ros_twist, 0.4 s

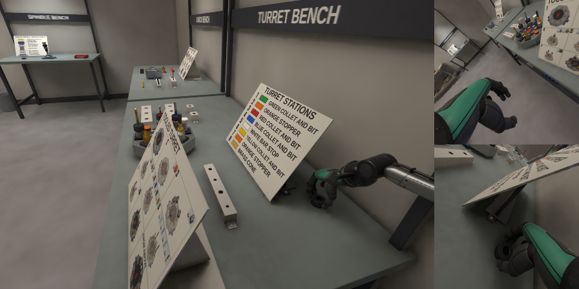R 592 -409 19, 0 0 -100, 99 14 0, 37, tips 15 20 124, 24 71 125, 6 71 125, -10 40 66, -21 39 59. L 455 406 258, -2 2 -100, -100 -1 2, 43, tips 15 -17 125, 24 -76 125, 6 -76 125, -10 -41 66, -22 -39 59. Base. Head -8 22. Camera 154 -14 490, 86 -14 -50, -15 -99 2

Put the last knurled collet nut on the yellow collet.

right_twist: {linear: {x: -0.010, y: 0.005, z: 0.033}, angular: {x: 0.00, y: 0.00, z: 0.01}}
right_gripper: {position: 0.020}
right_thumb: {thumb_x: 0.002, thumb_y: 0.027, thumb_z: -0.008}
right_index: {index_x: -0.001, index_y: -0.017, index_z: -0.003}
right_middle: {middle_x: 0.000, middle_y: -0.017, middle_z: -0.005}
right_ring: {ring_x: 0.000, ring_y: 0.000, ring_z: -0.009}
right_little: {little_x: 0.001, little_y: 0.001, little_z: -0.008}
left_twist: {linear: {x: 0.000, y: 0.000, z: 0.000}, angular: {x: 0.00, y: 0.00, z: 0.00}}
left_gripper: {position: 0.043}
left_thumb: {thumb_x: 0.000, thumb_y: 0.000, thumb_z: 0.000}
left_index: {index_x: 0.000, index_y: 0.000, index_z: 0.000}
left_middle: {middle_x: 0.000, middle_y: 0.000, middle_z: 0.000}
left_ring: {ring_x: 0.000, ring_y: 0.000, ring_z: 0.000}
left_little: {little_x: 0.000, little_y: 0.000, little_z: 0.000}
cmd_vel: {linear: {x: 0.000, y: 0.000}, angular: {z: 0.000}}
head: {pan: 0.00, tilt: 0.00}
